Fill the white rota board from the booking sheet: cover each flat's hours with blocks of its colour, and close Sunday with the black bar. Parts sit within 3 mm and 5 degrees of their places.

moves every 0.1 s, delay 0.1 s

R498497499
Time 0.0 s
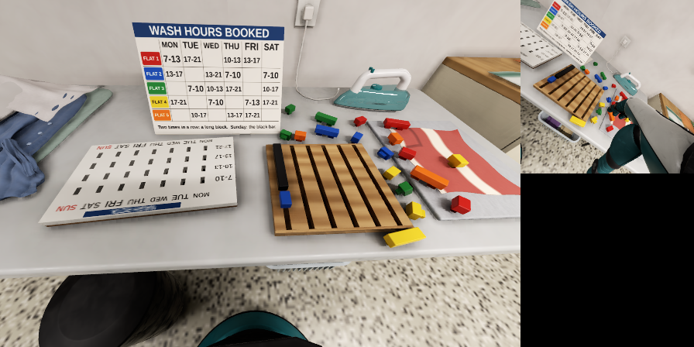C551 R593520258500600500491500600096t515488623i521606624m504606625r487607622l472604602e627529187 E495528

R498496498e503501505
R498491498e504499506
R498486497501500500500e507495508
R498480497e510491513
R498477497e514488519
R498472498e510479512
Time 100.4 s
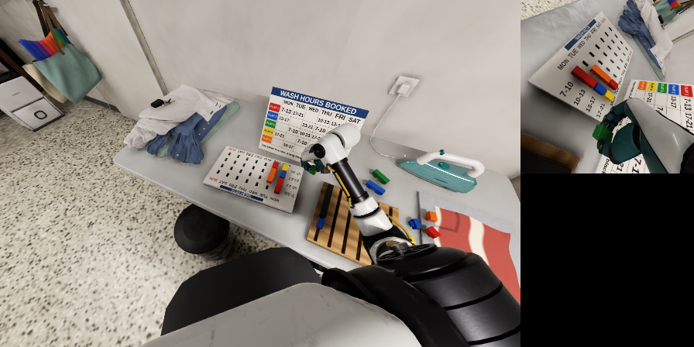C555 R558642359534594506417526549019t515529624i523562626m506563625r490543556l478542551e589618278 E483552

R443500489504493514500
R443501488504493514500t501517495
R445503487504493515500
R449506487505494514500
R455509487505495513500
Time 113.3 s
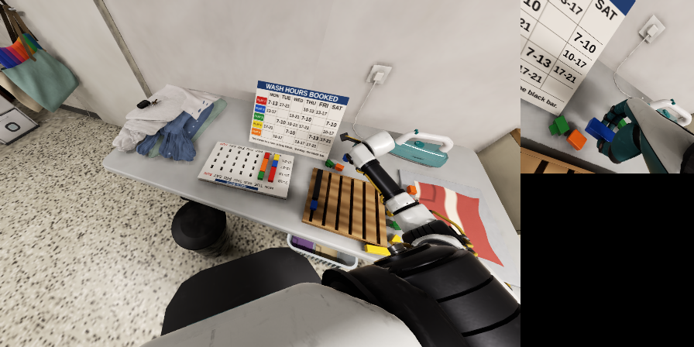C555 R609649380501600502540498592019t516530624i524564625m506563625r490541558l479540552e606603276 E483552

R457497504501480500500
R457498504502480500500t500516495r499501499l500501499
R457498504502480500500
R457498504502480501500
R457497504501480501500
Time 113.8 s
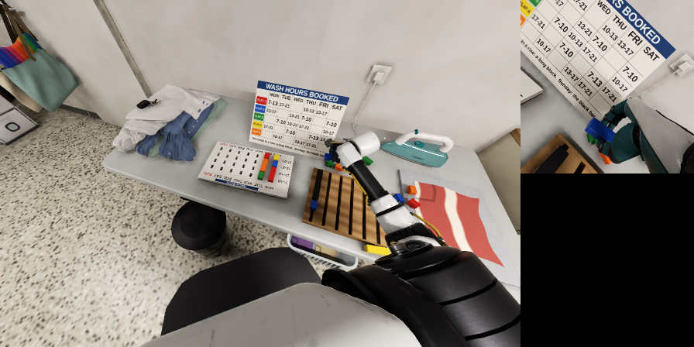C555 R587648382500600505507495600019t515530624i524564625m506563625r490542556l478542551e600610276 E483552

R457497504501480501500
R457498503501480501500
R457498504502480501500
R458497504502480501500
R458497504501480501500
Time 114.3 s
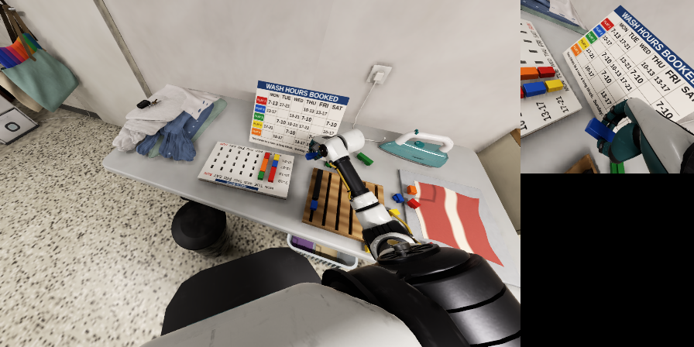C555 R566648385497600506473493596019t515530624i524564625m506563625r490542556l478542551e589616280 E483552

R458497503501480501500
R457498503501480501500
R457498504501480501500
R457497504501480501500
R458497504501480501500
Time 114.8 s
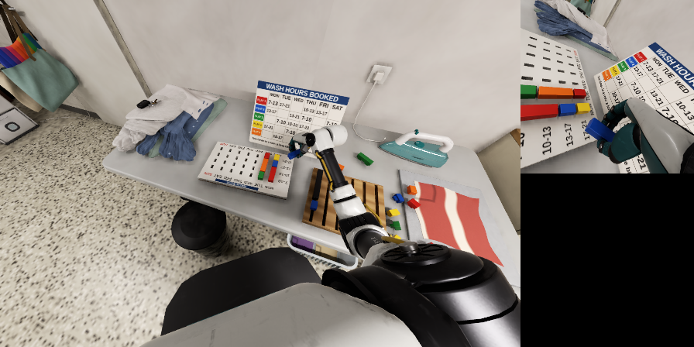C555 R548648386494600506445491583019t515530624i524564625m506563625r490542556l478542551e575619287 E483552

R458497503501480501500
R458497504501480501500
R457497504501480502500
R458497504501481502500
R459498503500481501500
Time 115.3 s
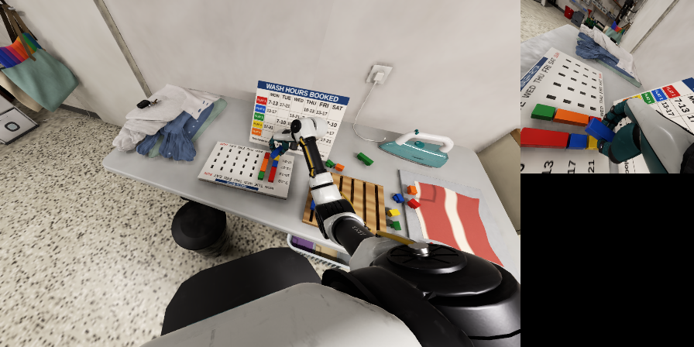C555 R525648389489599504418489556019t515530624i524564625m506563625r490542556l478542551e560618297 E483552

R460498503500481501500
R463499503500483501500
R468502503501485501500
R475506502501488501500
R482510501500492501500
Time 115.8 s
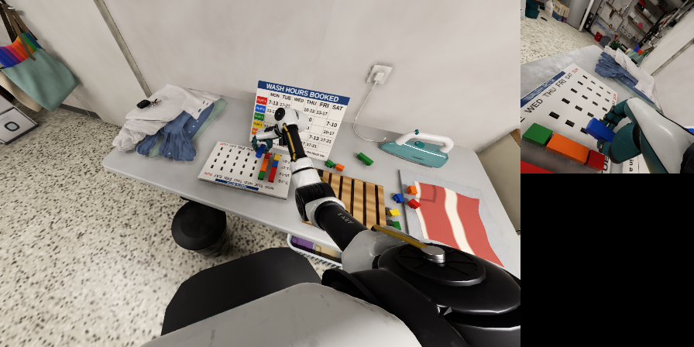C555 R508648390487599501406487532019t515530624i524564625m506563625r490542556l478542551e545610306 E483552

R490512500500496500500
R496512499
R500507498
hold
hold
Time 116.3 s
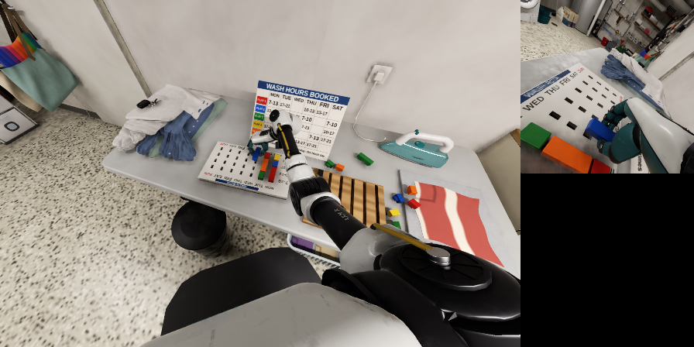C555 R503654391486599500404487525019t515530624i524564625m506563625r490542556l478542551e541607309 E483552

hold
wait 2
R500499499501497502500
R500501499502495504500
R500502499
R499504498
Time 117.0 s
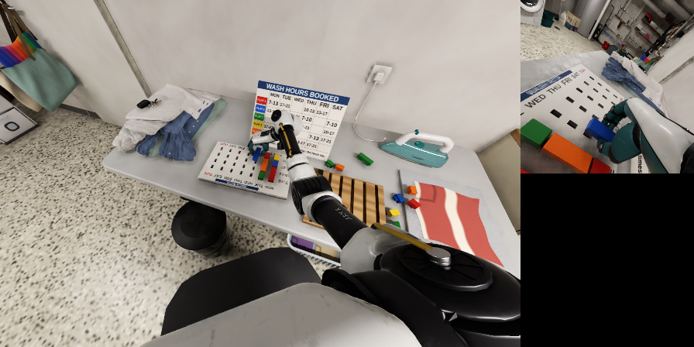C555 R503655391484599501404484521019t515530624i524564625m506563625r490542556l478542551e542607309 E483552

R499504497
R499504497t500515496m500489495r500501500
R500503499
R501502500501501499500
R502500500502501497500
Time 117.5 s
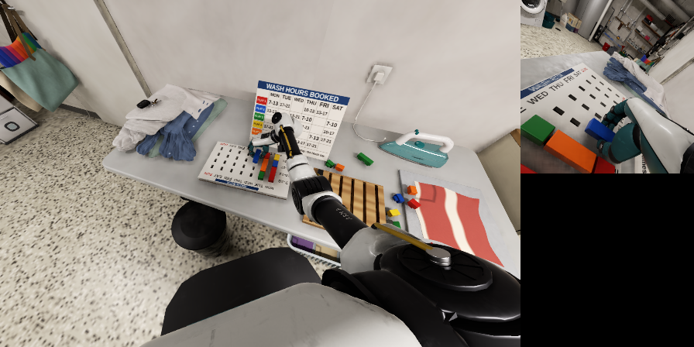C555 R503658391483599501404483520019t515529624i524563625m507563625r490543556l478542551e542607309 E483552

R500499499502501493500
R497499499501500490500
R496501499499500490500
R496502499499499493500
R498502499499499496500
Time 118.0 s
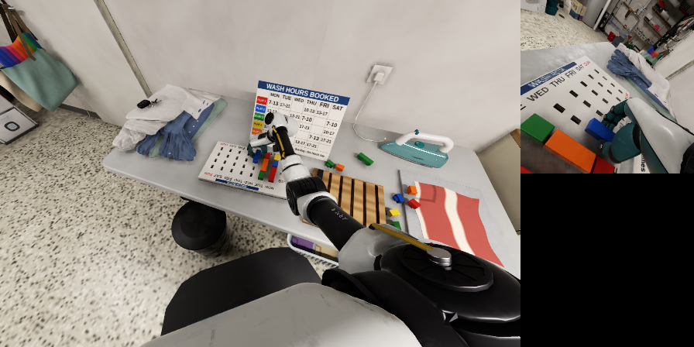C555 R503659391494600503402493521019t515529624i524563625m507563625r490543556l478542551e539607309 E483552

R499503499
R499503499
hold
hold
hold
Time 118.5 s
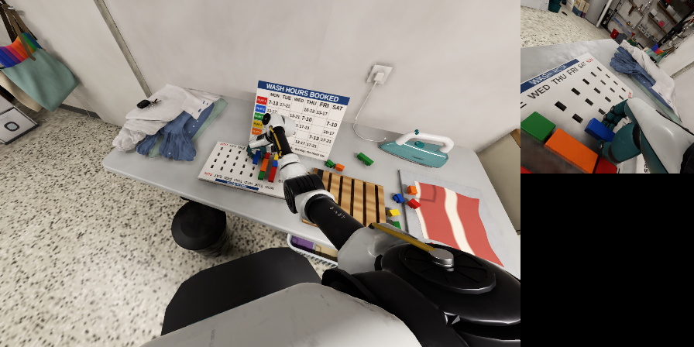C555 R503661391497600501402497520019t515529624i523564625m506563625r490543556l478542551e537606310 E483552

Rt500511497i499496498m499493497
Rt500503500i500499500m500498500
R500497500t500498500i500502500m500502500
R500495500t500497500i500504500m500504500
R500488499t500496500i500505500m500505500
R502481498499501500500i500503500
R514476498499505499500t500498500m500503500r500499504l500499503
R527475499500510499500
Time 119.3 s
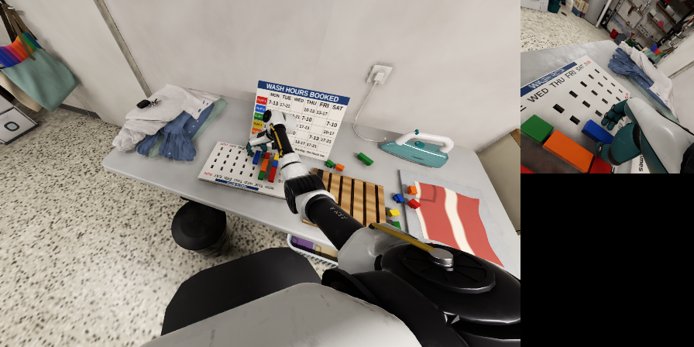C555 R504656391497600501402497521029t516524625i524568625m507568625r490543556l478542551e537606310 E483552

R540482500500514499500i500501501r500498507l501498506
R547491499499516499500i500501500l500499503
R549499500499516499500r500501503l500500503
R546502500499516499500r500500502l500500502
R537503499499513500500r500500502
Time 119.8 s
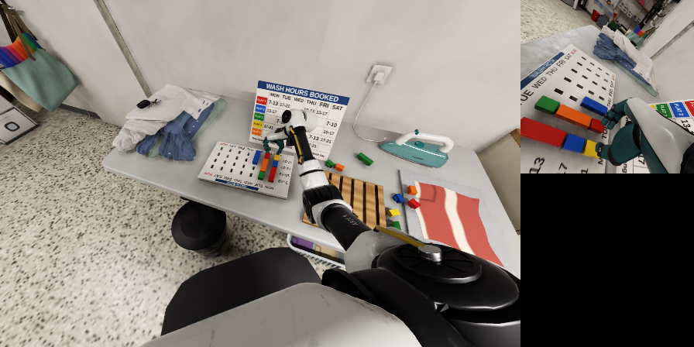C555 R522651391499600501409499542030t516524625i524569625m507569625r490541563l478540557e551612305 E483552

R528501499499510500500
R516500499l501500501
R506499499500502499500r500499501
hold
Rl500499501
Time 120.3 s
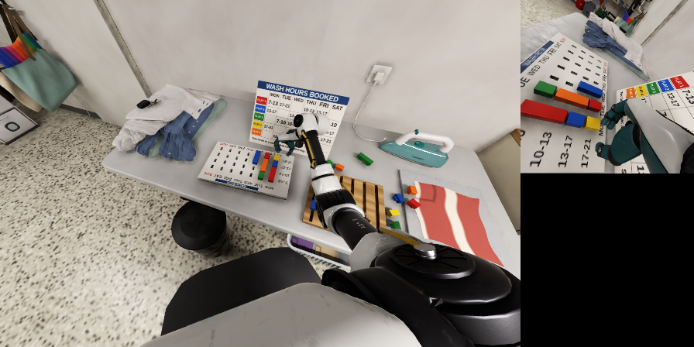C555 R535652392499600500416500555031t516524625i524569625m507569625r490541565l479540559e559613302 E483552

R499498499
B500500497
B500500490
B500500479
B500500467
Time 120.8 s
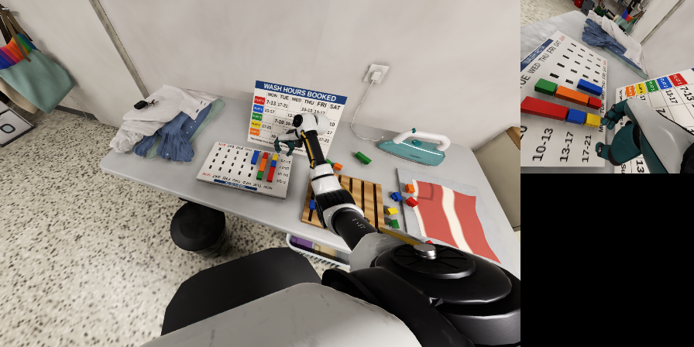C555 R535652392500600499416500555031t516524625i524569625m507569625r490540566l478539560e559613303 E483552

B500500456
B500500447
B500500438
B500500431
B500500426
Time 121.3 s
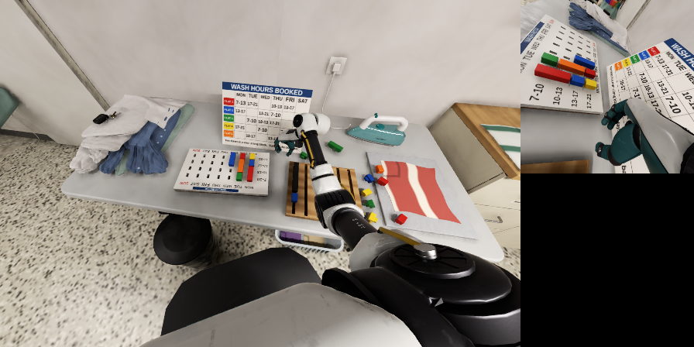C555 R535652392500600500416500555031t516524625i524569625m507569625r490540566l478539560e557613303 E483552

B500500421
B500500420
B500500419
B500500421
B500500425
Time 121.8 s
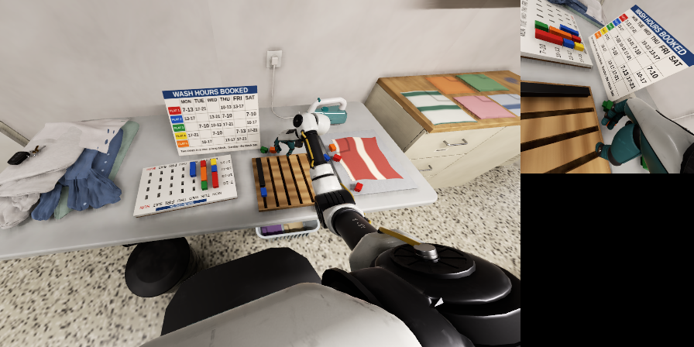C555 R535652392500600500416500555031t516524625i524569625m507569625r490540566l478539560e557613304 E483552

B500500429
B500500436
B500500443
B500500453
B500500464
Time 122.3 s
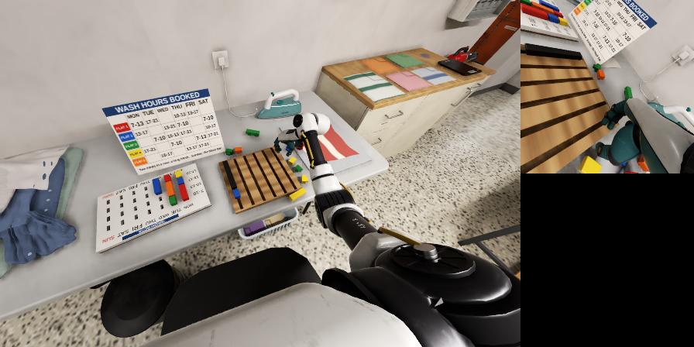C555 R535652392500600500416500555031t516524625i524569625m507569625r490540566l478539560e559613302 E483552

B500500475
B500500486
hold
hold
hold
